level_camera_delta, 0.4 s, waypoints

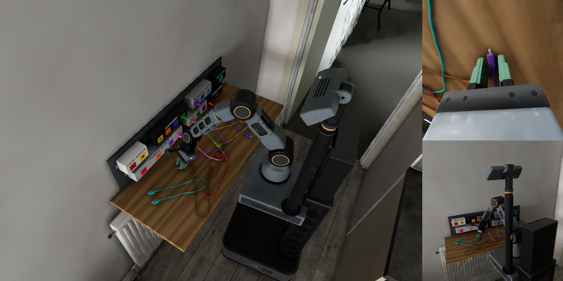R -154 1180 845, -32 92 -23, -58 0 82, 23. Base. Camera 2099, 0 76 65, 100 0 0

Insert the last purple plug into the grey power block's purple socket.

R501501500500500500477 B500500500
